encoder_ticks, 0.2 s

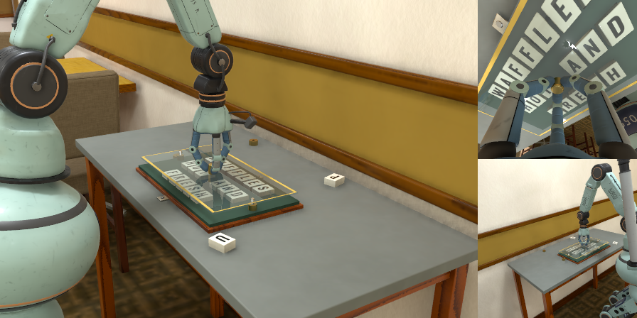R joints 10 21 127 6 23 165, 353 -66 55, 1 1 -100, -100 2 -1, 13, tips 0 -13 146, 12 7 146, -14 8 146. Torso joints 240. Base. Camera -435 -941 498, 66 67 -34, 71 -71 0
2165,2282,3492,2115,2311,3931,13,0,-13,146,12,7,146,-14,8,146,240,0,0,2048

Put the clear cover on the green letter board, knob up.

2165,2287,3493,2117,2304,3929,10,0,-14,146,12,8,146,-15,9,146,240,0,0,2048
